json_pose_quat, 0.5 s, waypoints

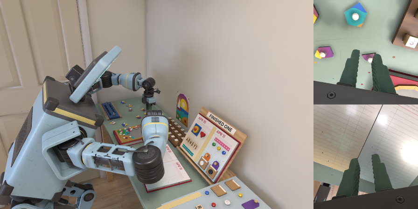R 438 -236 82, 1 0 -100, 51 -86 0, 21. L 604 210 74, -1 0 -100, 4 -100 0, 21. Base. Camera 63 -1037 769, 39 82 -42, 90 -43 1
{"right": {"position": [0.438, -0.236, 0.082], "rotation": [0.000, -0.964, -0.266, -0.003], "gripper": 0.021}, "left": {"position": [0.604, 0.210, 0.074], "rotation": [0.001, -1.000, -0.022, 0.004], "gripper": 0.021}, "base": [0.000, 0.000, 0.000]}

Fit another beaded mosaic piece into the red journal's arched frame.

{"left": {"position": [0.651, 0.242, 0.053], "rotation": [0.004, -0.997, -0.079, 0.000]}}
